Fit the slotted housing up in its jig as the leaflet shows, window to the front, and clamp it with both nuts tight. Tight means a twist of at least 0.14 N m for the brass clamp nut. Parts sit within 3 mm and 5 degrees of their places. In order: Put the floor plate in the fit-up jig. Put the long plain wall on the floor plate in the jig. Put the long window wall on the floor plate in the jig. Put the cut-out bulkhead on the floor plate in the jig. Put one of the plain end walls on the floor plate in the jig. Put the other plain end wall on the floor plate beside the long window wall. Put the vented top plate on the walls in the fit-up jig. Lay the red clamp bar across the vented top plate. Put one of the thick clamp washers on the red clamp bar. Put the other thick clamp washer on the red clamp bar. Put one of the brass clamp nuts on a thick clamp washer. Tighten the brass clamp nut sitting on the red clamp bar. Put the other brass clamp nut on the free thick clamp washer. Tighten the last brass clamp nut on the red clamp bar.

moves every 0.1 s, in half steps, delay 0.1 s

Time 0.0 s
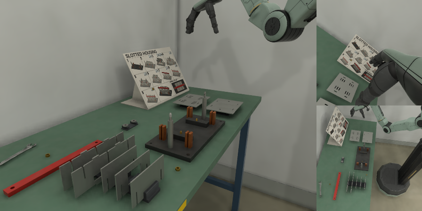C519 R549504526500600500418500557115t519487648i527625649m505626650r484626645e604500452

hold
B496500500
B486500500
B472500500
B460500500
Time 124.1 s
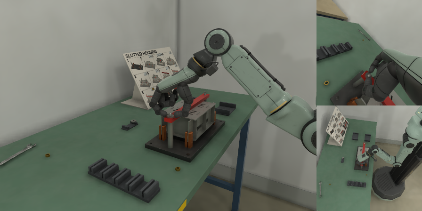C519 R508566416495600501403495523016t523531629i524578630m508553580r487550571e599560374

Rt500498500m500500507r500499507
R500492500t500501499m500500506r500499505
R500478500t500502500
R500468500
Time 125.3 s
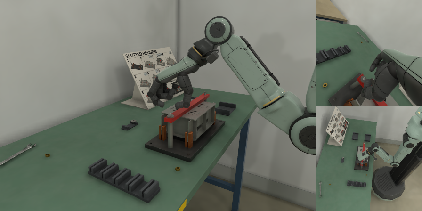C519 R506559419495600501402495520018t522531629i523582631m508552589r487548580e591560380

R455520568499474501500
R451522575500472500500
R448524578500470500500
R449528579501470501500
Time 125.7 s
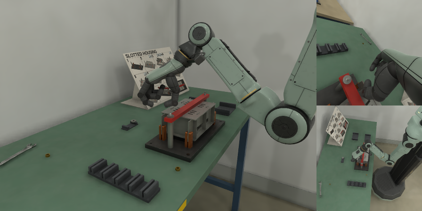C519 R496564433495600499400495500018t522530629i523582631m508552590r487548580e579557393

R449528579501470501500
R451530575501472501500
R452530571501472501500
R455532565501474501500
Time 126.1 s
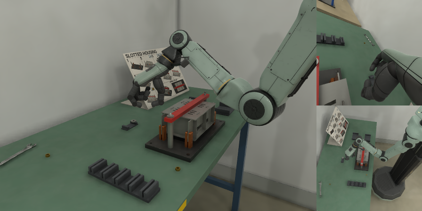C519 R485571450495600498403495477018t522530629i523582631m508552590r487548580e568549408

R458532562501476501500
R463534557501478501500
R466536551501480501500
R469538545501482501500
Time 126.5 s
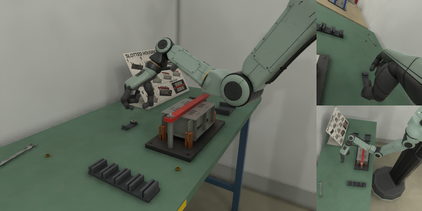C519 R476578464496600497409495459018t522530629i523582631m508552590r487548580e559540421

R476540535503486500500
R484542521503492500500
R493530510501496501500
R499512501
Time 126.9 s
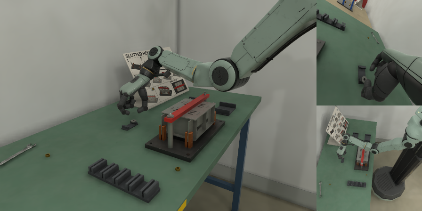C519 R472587470496600496413495451018t522530629i523582631m508552590r487548580e554534427

hold
hold
R501504499
R499512499
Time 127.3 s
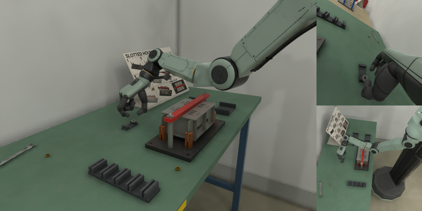C519 R472587471495600497413494450018t522530629i523582631m508552590r487548580e554534427

R499522499503500500500
R499522499
R500520497
R501516499
